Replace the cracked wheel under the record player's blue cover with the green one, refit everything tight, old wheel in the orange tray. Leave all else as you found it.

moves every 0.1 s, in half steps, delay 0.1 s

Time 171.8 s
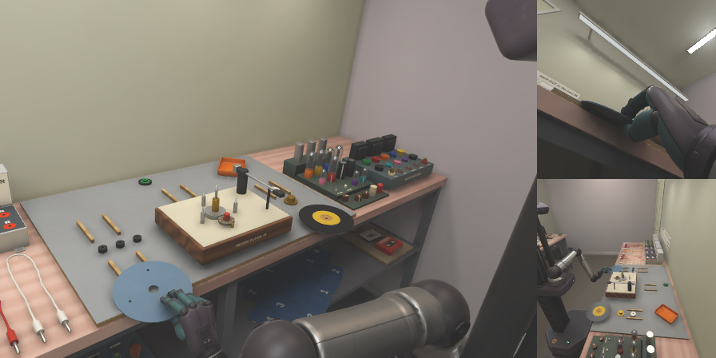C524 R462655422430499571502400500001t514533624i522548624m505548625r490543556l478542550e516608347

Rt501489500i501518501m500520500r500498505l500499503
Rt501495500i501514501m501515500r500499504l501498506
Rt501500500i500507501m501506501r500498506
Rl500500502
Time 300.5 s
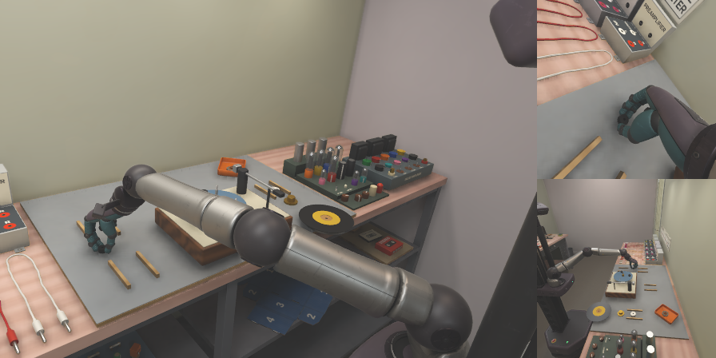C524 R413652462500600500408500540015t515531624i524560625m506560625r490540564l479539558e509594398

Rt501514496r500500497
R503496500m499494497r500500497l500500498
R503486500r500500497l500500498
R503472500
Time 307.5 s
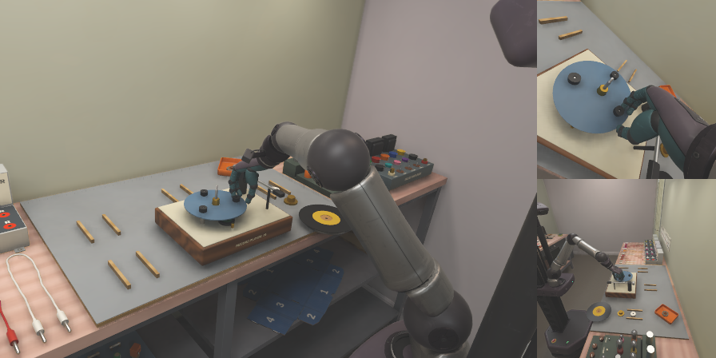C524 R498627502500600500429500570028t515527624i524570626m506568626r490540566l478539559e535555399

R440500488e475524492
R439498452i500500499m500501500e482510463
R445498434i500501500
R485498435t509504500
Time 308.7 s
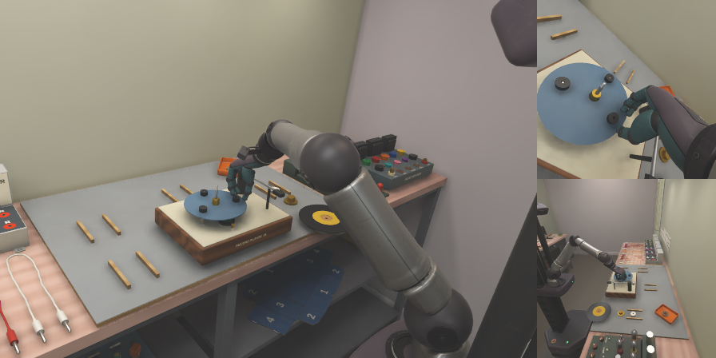C524 R494628505500600500429500570025t515526624i523567626m506566625r490540566l478539559e533559403

R445496434i500501500m500501500e486506446
R485498435t509505500
R541498455t511510499
R590498508t502503500
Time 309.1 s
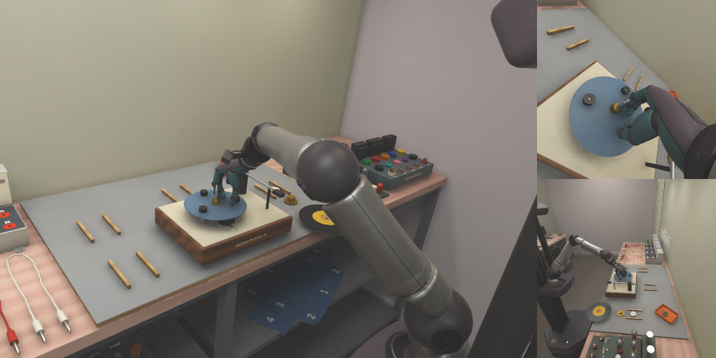C524 R487628495500600501429500570027t515525625i523568625m506568626r490540566l478539559e531559396

R594498550e523484543
R549500574t498499500m499495499e492514562
R498502569m499488497
R456502529i498491499m500496499
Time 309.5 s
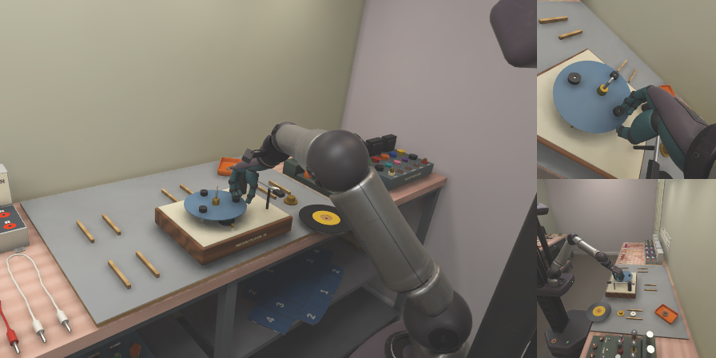C524 R498627502500600500429500570028t515527624i524571626m506568626r490540566l478539559e535556399

R439500489i500498500m500500499
R437498453m500501500
R445498434e488504448
R485498435t510504501
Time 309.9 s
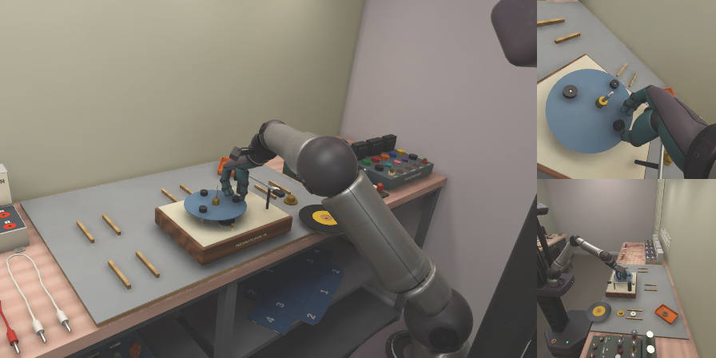C524 R490628502500600500429500571032t505520624i524567626m506567625r490540566l478539559e531559401

R538498455t511510500
R590498508t503503500
R594498550t499501500e525484542
R549500574e494514562
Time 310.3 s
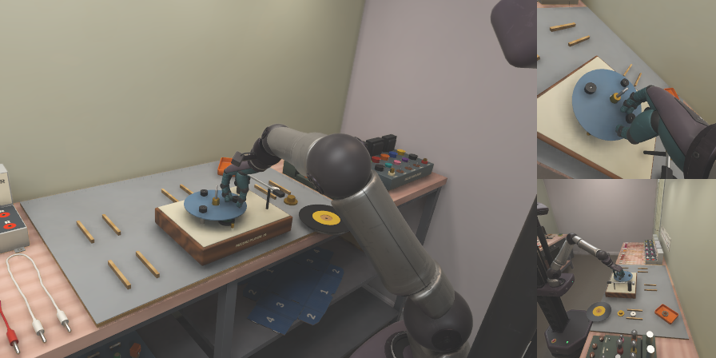C524 R493627495499600500428499570030t517527625i524567626m508576627r490540566l478539559e535556394

R498502569m498488498e472534557
R456500529i498492498m499497499e468534527
R440500488i499498499e474522493
R439498452m500501500e482510463
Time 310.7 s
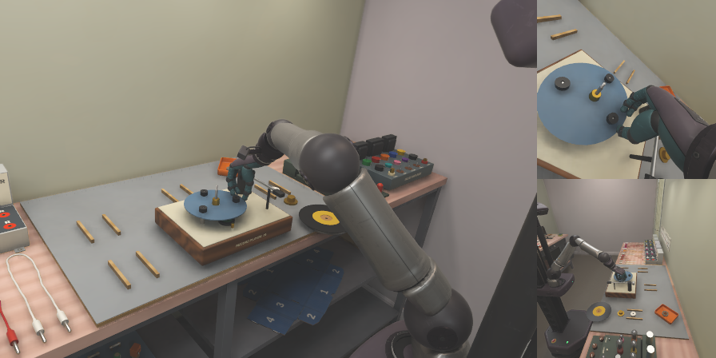C524 R494628505500600500429500570025t515527625i524567625m506566625r490540566l478539559e533559403

R445498434t502502499i500501500
R485498435t509510499i500499500m500498500
R538498455t509519497i500496499m500496499r500500497l501500498
R590498508t503516496i499494499m500494498e534470506
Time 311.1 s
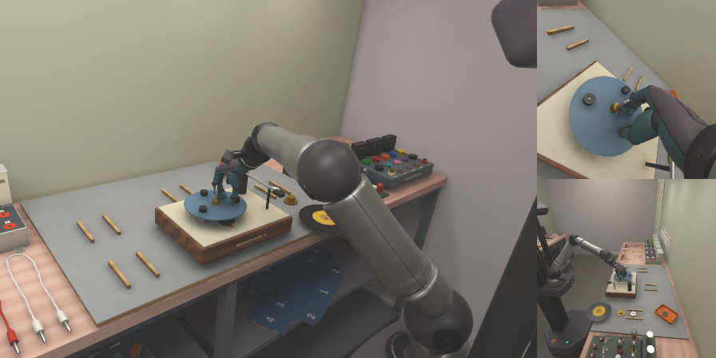C524 R487628495500600501429500570022t514529624i523566625m506566625r490540566l478539559e531559396

R594498550m500495498r500500497l501500497e522486542
R551502577r500500497l501500497
R503502573r500500497
R468502537t499486504i498493499m500498500r500501503l500500502
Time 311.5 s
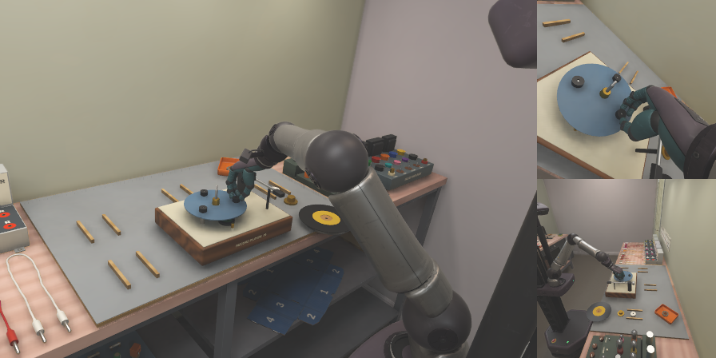C524 R497627502500600500428499570009t516542621i524568626m506563624r490540561l479539556e535556399

R440498488t499486504l500499503
R435498450i501503501e478512461
R443498438t502494501i500504501m500503501r500500502l500500502
R481500456t511496501i500503500
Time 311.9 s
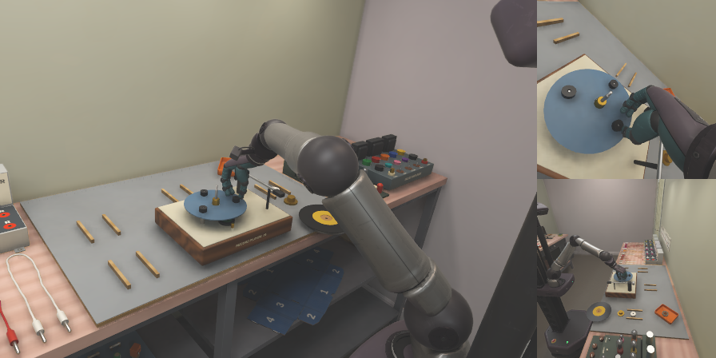C524 R490627503500600501429500571023t501527623i524565625m506565625r490541565l479538558e532559401

R524502485t520502502m500502500r500499501
R548502514t511505500
Rt501502500
R515498506t498501500
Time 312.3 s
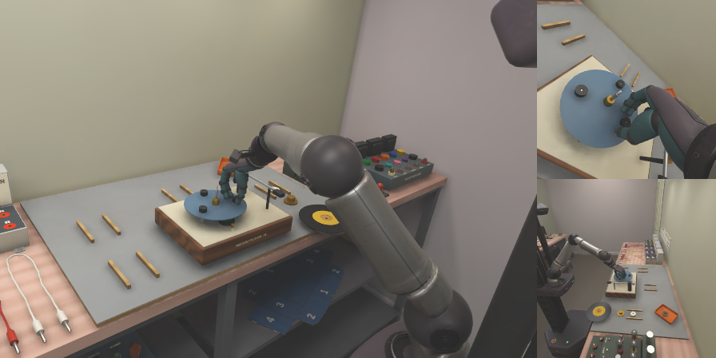C524 R492628499500600500429500570027t518525625i524567625m506567625r490540566l479539559e533558398

Rt497501500
hold
R503498500500496500500t499499500i500501500m500502500
R503498500500478500500
R503498500500462500500t500506500i500495500m500494500e517492536
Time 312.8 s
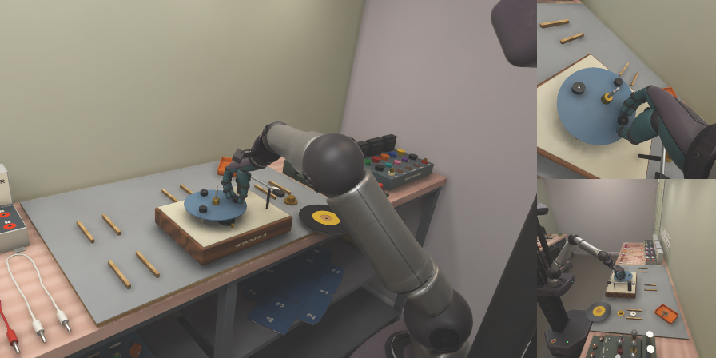C524 R492628500500600500429500570026t515526625i524568625m506568625r490540566l479539559e533557398

R503498500500462500500t500506500i500489500m500489500
R504500499500476500500t500506500m500493500
Rt500500499i500495500m500495500
Rt500509498i499499499m500497499
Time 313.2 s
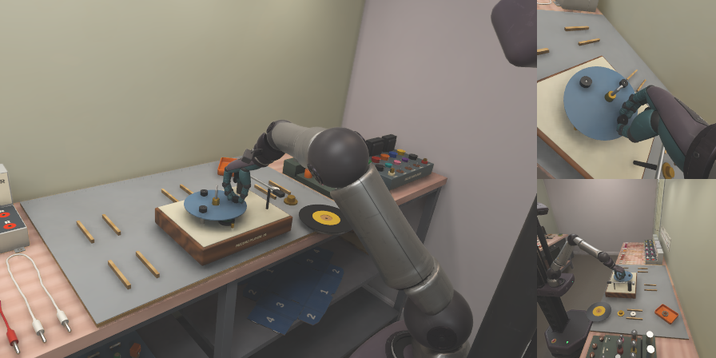C524 R493628500500600500417500555016t515529625i524560626m506561626r490540566l479539559e536556403

Rt501520493i498493497m499492496r500500497l500501498
Rt503531488i498488495m499487493l501500497
Rt503531487i498486494m499486492r500500497l501500497
R501498502498502501500i498485494m500485493r500500497l501500498
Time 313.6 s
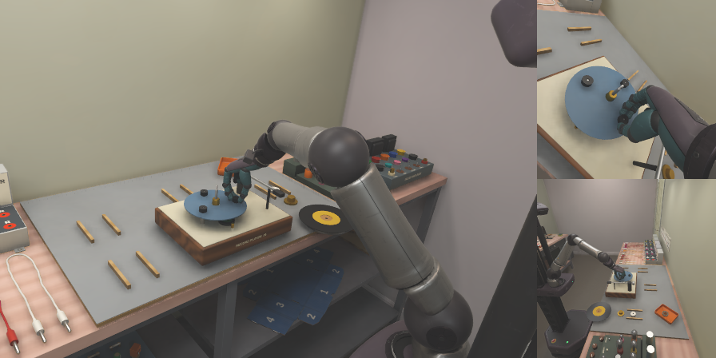C524 R493628500500600500416500554013t516532624i523560625m506560625r490540564l479539558e536556404

R501498502500518500500r500500497l500500498
R502498499500538500500i497486495r500500497l500500498
R502498499501554502500r500500497l500500498
R502498499501560502500e458532447
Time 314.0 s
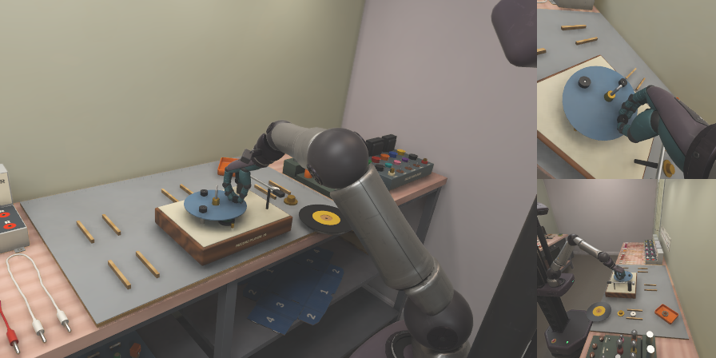C524 R493628500500600500421500561013t516532624i525559625m507560625r491540560l479539555e535556402

R502498499500562500500r500501498l500501498
R502500499500562500500
R502500499500562500500
R502500499500556500500r499501499l500501499
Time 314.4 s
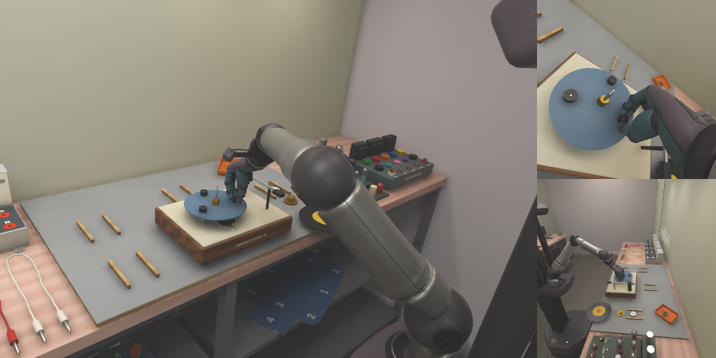C524 R493628500500600500447500585013t515532624i524559625m507560625r491541558l479540552e528562393

R502500499500540500500
hold
Rt504530487m498485492r500501499l500501499
hold
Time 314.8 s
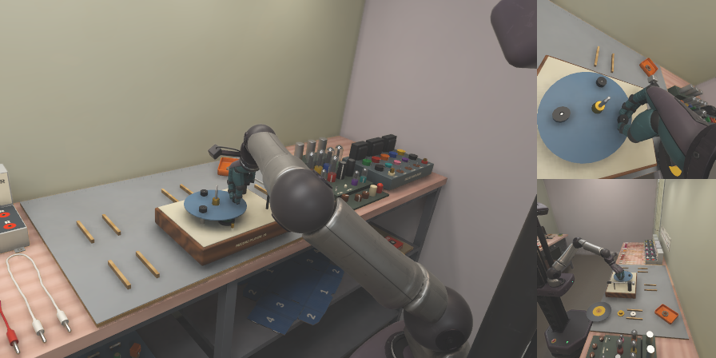C524 R493628500500600500471500596013t515532624i524559625m507560625r490541557l478541552e521570388

hold
R503498500500504500500t503525491i498489496m499488495
R503498500500506500500t501510497i499496498m500495498
Rt500499500i500501500m501501500
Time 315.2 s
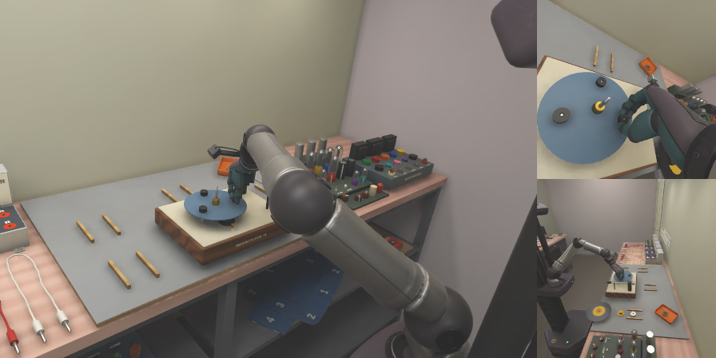C524 R493628500500600500472500596013t515532624i524559625m506560625r490542556l478542551e521570388

R503498500500500500500t500497500i500503500m501503500
R503498500500482500500t500496500i500504500m500505500e509486508
R503498500500464500500t500493500i500508500m500508500r500498503l501498502
R503498500500446500500t500495500m500506500r500498506l500499503
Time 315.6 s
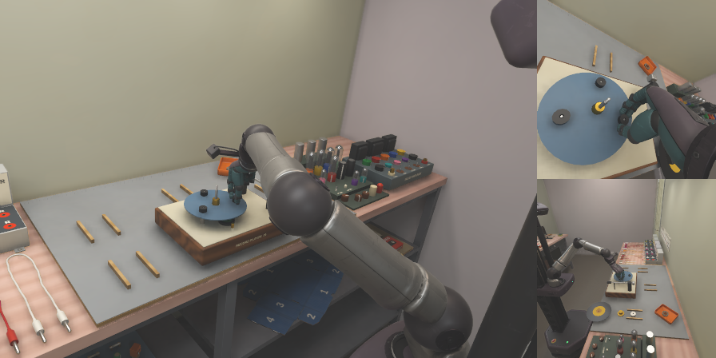C524 R492628500500600500472500596020t515529624i524562625m507564625r490542556l478542551e521570388

R503498500500438500500t500498500i500504500m500503500r500500505l500498506
R503496500500438500500r500500503l500499503
R500496497501444502500t500502500r500500505l501499505e546460545
R486496483501462502500t501507499i499497500m500497499r500500503
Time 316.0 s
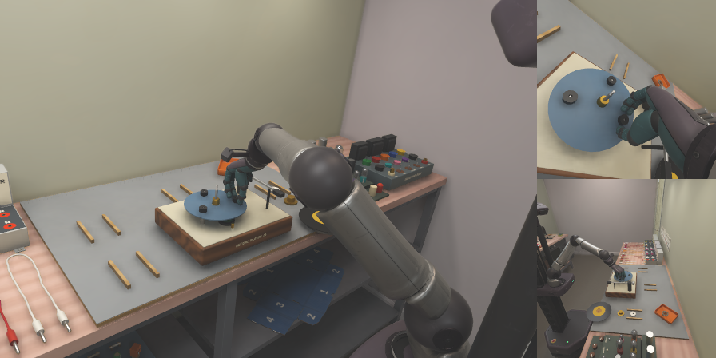C524 R493628500501600500442500581030t515524624i524569625m506569625r490541562l478540556e530560394

R476498468t500501500i499500500m500499500r500500503
R494498461t501507498i500497499m500496499r499500500
R527498473500498500500t500498500i501500500m500500501r500500501
R563498513
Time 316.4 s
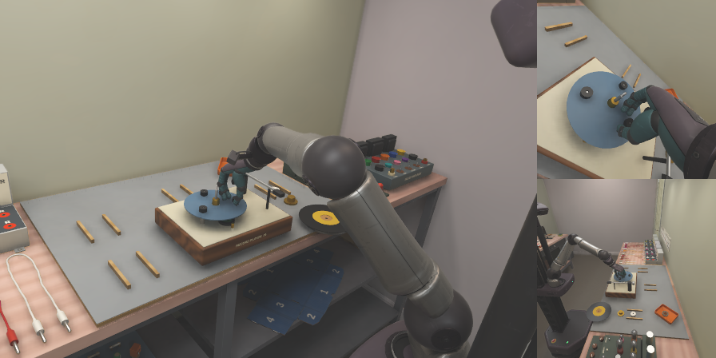C524 R490628496500600501429500570024t515529624i523567625m506567625r490540566l479539559e533557395

R575498552t499496501e513494547
R544502575m498493498e489518561
R498502569m498487497e469536557
R460500533i497491499m500496499
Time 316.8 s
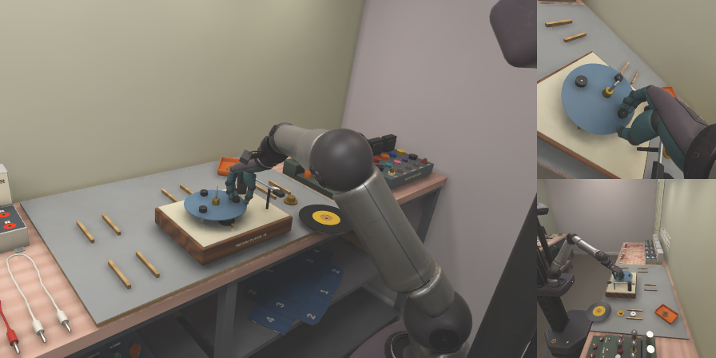C524 R497627500500600501428499569031t515526624i527575626m507570626r490541566l479539559e536555399

R441500489i499498500
R439498452m500501500
R445498434m500499500
R485498435t509508499i500496499m500496499r500500499e506486448
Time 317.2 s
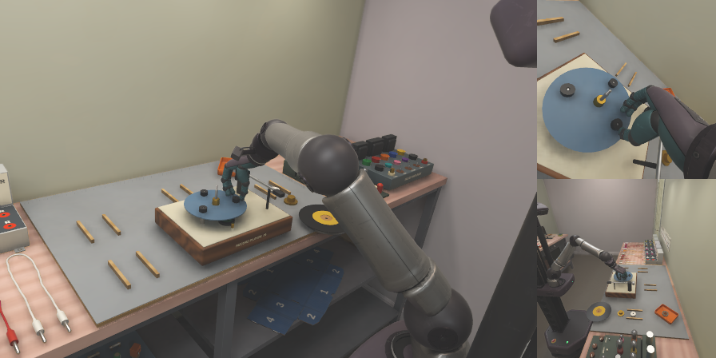C524 R491628503501600501429500570027t506524624i524567625m506566625r490541566l479539559e532559401

R536500449t515520497i499492498m500492497r500500497l500500498e525472461
R588500505t507526493i499489497m499490496e531472503
R594498550i499491497m499492497r500500497l501500497e525486542
R554500577t500489504i501506502m499501501r500500502l500500502e496512564
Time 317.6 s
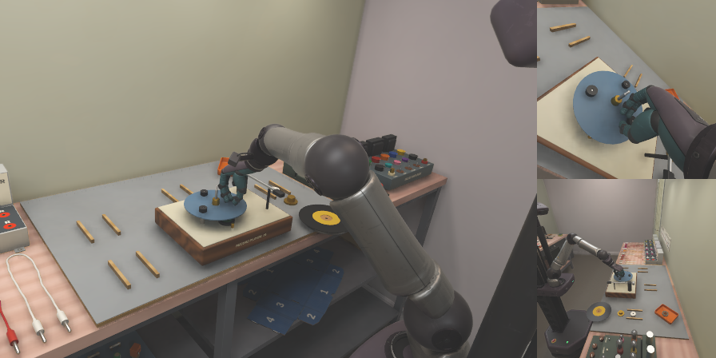C524 R491627494499600501428499569007t515540621i523559624m507565625r490541564l479539558e535555394

R516502585r500500502l500500502e474534563
R484504553i501511504m497491498e467534533
R469504528i501517505m499493498r500500501l500500501e471528503
R459502495i501521506m500498499e478516474
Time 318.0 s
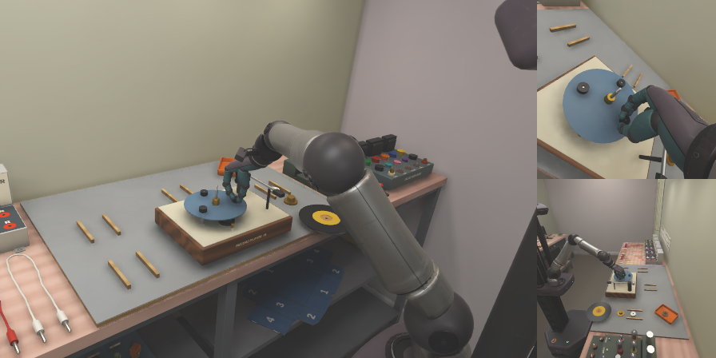C524 R492627499499600498426500568014t516530624i523550621m506566626r490540565l479539559e533558401

R441502448500502500500t498503499i499507501m500503500e483506452
R479498460i499500499e499494467
R525500489501496502500t510508499i500499499m500504500e514486498
R553498516500480500500
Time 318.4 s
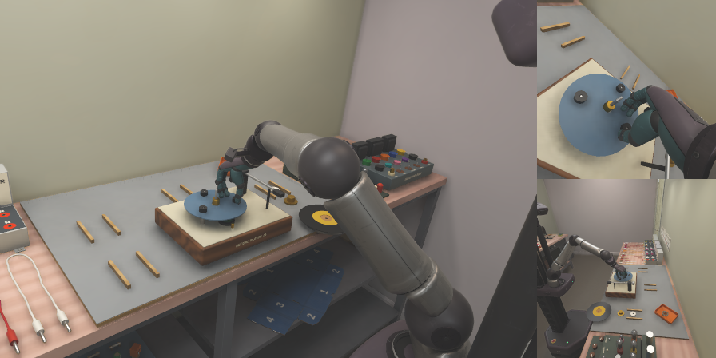C524 R487628498500600500429500570030t512523625i524569626m506566625r490540566l479539560e531559398

R538496515500462500500t501506500i500494500m500495500
R515498506500462500500t500509500i500490500
R503500500500474500500t500501500i499499500m500499500
R502500499t500509497i499497498m500497498r500500498l500500498
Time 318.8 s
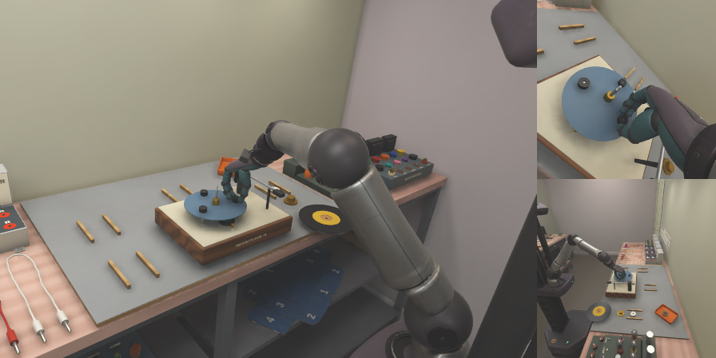C524 R493628500500600500418500558019t516530625i524563626m506564625r490540566l479539560e536556403

Rt501519493i498493497m500492496r500500497l501500497
Rt502526490i499489496m500489495
Rr500500497l501501497
Rt502525490i499489496m499490496r500500497
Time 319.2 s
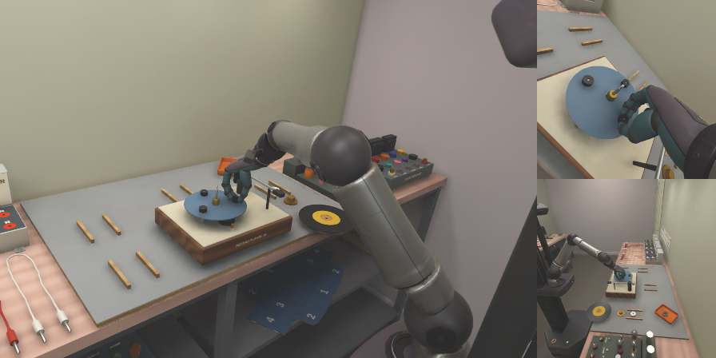C524 R493628500501600500416500554014t516532623i523561624m506561624r490540563l479539557e537555404

R501498502501504502500l500500498
R501498502501520502500i498490497r500500497l500500498
R501498502501540502500m500490496l500500498
R501498502500554500500e465522451
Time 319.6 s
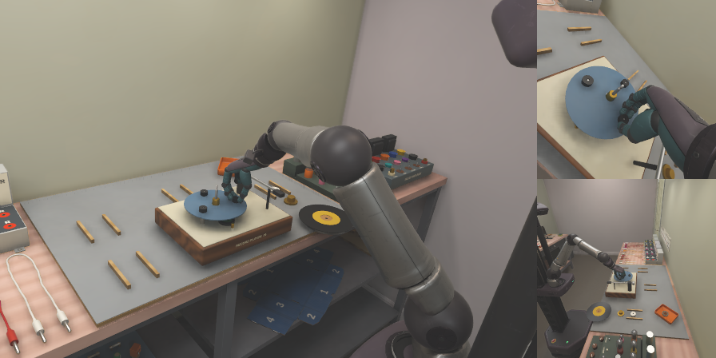C524 R493628500500600500417500556013t516533623i524560624m505561624r490540560l479540554e537555403

R501498502500560500500r499501498l500501498
R501498502500562500500
R503498503501564502500
R503498503501564502500t508525490m500489495r500501499l500501499e439562452
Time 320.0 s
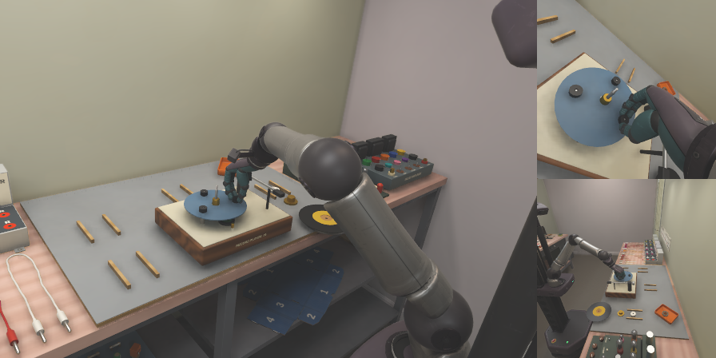C524 R493628499500600500439500579013t511533623i524559624m506562624r490541557l479541552e531559395

R503498503500560500500
R504498502500542500500t512525490r500501499
R504498502502524499500
R505498503t516525490m499487494r500501499
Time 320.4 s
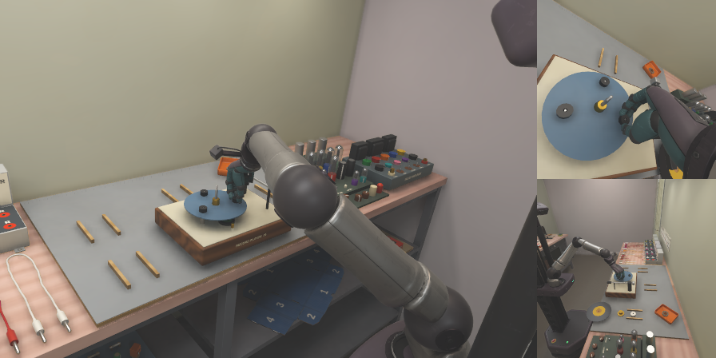C524 R492628499500600500468500595012t507533623i524557624m506563624r490542556l478542551e522569388

hold
hold
R503498500500500500500
hold
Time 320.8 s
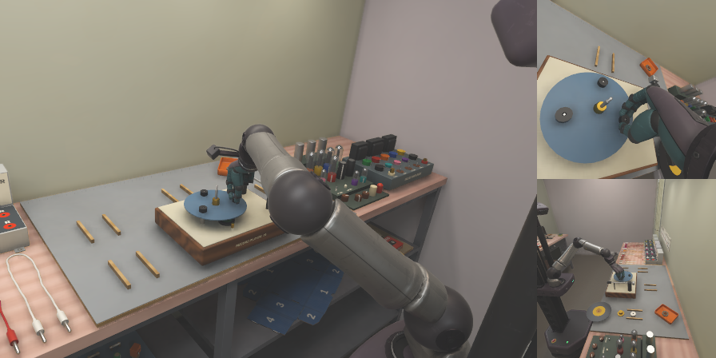C524 R492628499500600500471500596012t513533623i524557624m506563624r490543556l478542551e521570388

hold
hold
R503498500500500500500t512525490m499486494
hold
